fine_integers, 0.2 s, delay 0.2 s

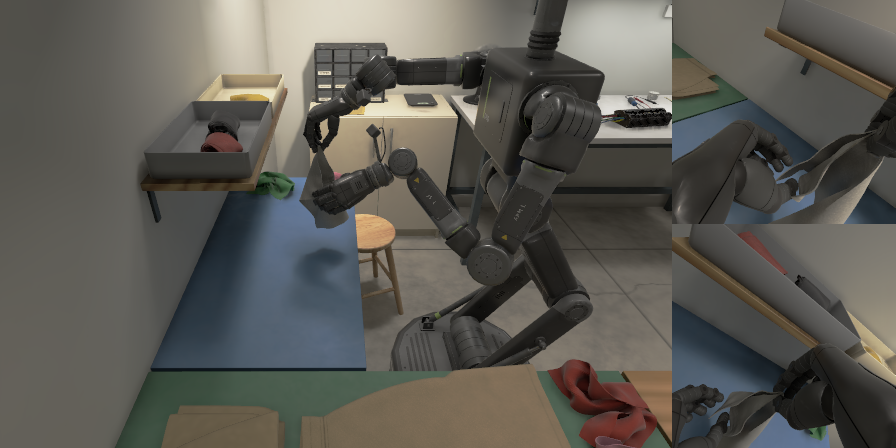R 515 45 1123, 15 -2 -99, 98 -10 15, 0, tips 16 43 123, 21 56 125, 4 54 124, -13 51 121, -27 53 110. L 511 93 1017, 66 -52 -54, -62 -79 1, 15, tips 15 -33 124, 21 -63 125, 4 -64 125, -13 -61 122, -28 -62 109. Base. Camera 480 1033 1538, -1 -84 -55, -100 1 0
51533,4452,112250,22459,20236,1499,0,1584,4270,12271,2121,5616,12521,428,5396,12424,-1254,5098,12118,-2724,5277,10960,51131,9305,101701,23741,-8195,12889,1538,1514,-3284,12370,2091,-6284,12496,403,-6361,12511,-1264,-6057,12165,-2798,-6235,10949,0,0,0

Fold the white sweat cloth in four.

51518,4451,112255,22458,20233,1491,0,1662,5097,11945,2056,4866,12233,441,5279,12402,-1254,5091,12119,-2717,5273,10961,51117,9305,101708,23741,-8196,12890,691,1565,-3620,12256,2091,-6021,12436,403,-6170,12451,-1265,-5849,12167,-2786,-6016,10950,1,-3,-1
